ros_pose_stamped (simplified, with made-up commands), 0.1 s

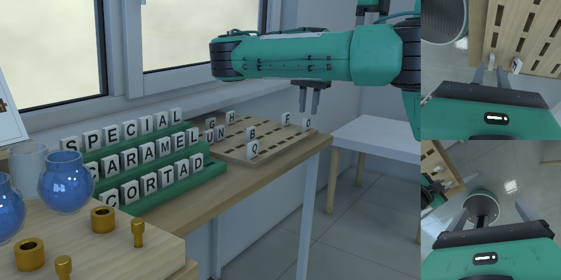R 468 -238 265, 0 0 -100, 0 -100 0, 110. L 511 -22 52, 0 0 -100, 97 22 0, 28. Base. Camera -266 1002 369, 73 -60 -32, -63 -78 2
right_pose: {position: {x: 0.4675, y: -0.2378, z: 0.2653}, orientation: {x: -1.000, y: 0.000, z: 0.001, w: 0.000}}
right_gripper: {position: 0.1100}
left_pose: {position: {x: 0.5111, y: -0.0220, z: 0.0516}, orientation: {x: 0.623, y: 0.782, z: 0.000, w: 0.002}}
left_gripper: {position: 0.0277}
base: {forward: 0.0000, left: 0.0000, turn_left: 0.000}

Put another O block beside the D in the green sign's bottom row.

right_pose: {position: {x: 0.4675, y: -0.2377, z: 0.2653}, orientation: {x: -1.000, y: 0.000, z: 0.001, w: 0.000}}
left_pose: {position: {x: 0.5115, y: -0.0220, z: 0.0452}, orientation: {x: 0.623, y: 0.782, z: 0.000, w: 0.002}}
